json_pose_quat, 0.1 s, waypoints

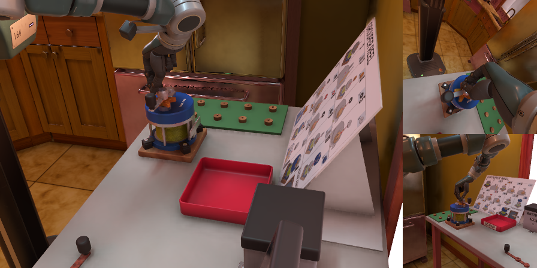R 455 -124 167, -2 -1 -100, -58 82 1, 0, tips 30 47 120, 28 54 127, 7 55 127, -10 43 56, -22 42 51. Base. Camera 640 -952 554, -10 85 -52, 99 8 -6
{"arm": {"position": [0.455, -0.124, 0.167], "rotation": [0.012, 0.303, -0.953, -0.001], "gripper": 0.000, "thumb": [0.030, 0.047, 0.120], "index": [0.028, 0.054, 0.127], "middle": [0.007, 0.055, 0.127], "ring": [-0.010, 0.043, 0.056], "little": [-0.022, 0.042, 0.051]}, "base": [0.000, 0.000, 0.000]}

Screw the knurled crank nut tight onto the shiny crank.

{"arm": {"position": [0.460, -0.126, 0.167], "rotation": [-0.001, 0.303, -0.953, 0.000], "gripper": 0.001, "thumb": [0.023, 0.062, 0.113], "index": [0.020, 0.037, 0.120], "middle": [0.004, 0.038, 0.118], "ring": [-0.010, 0.043, 0.057], "little": [-0.021, 0.041, 0.051]}}
